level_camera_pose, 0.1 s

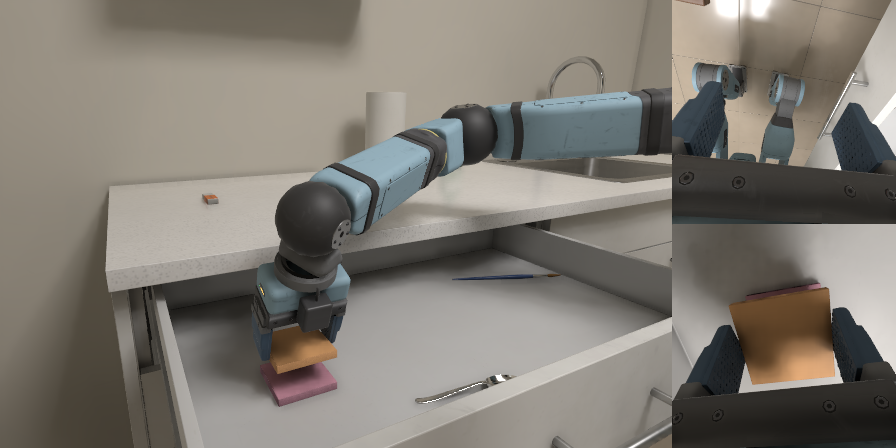R -49 275 473, -15 94 31, 90 0 44, 75. L 238 115 145, 0 100 0, -45 0 89, 94. Camera 340, 0 27 96, 100 0 0
R488569368485594531590500544075 L559529286500600500455500589094

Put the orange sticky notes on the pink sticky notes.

R488571368485594531590500544069
